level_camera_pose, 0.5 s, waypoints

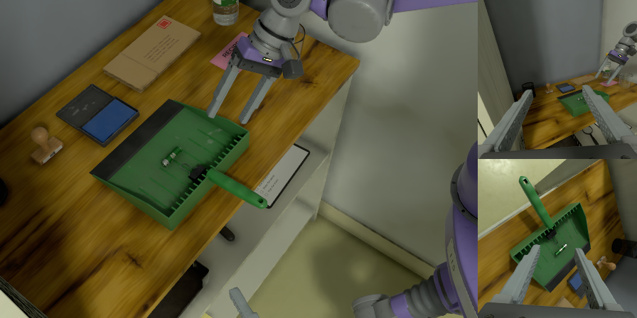R -16 713 591, -44 85 -29, -84 -50 -20, 55. L -40 580 186, -49 7 87, 87 1 49, 80. Camera 1657, 0 82 57, 100 0 0
R496678398456585471416450480055 L490645296451507587587501549080

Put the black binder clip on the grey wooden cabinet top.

R485689390474597503429483431055
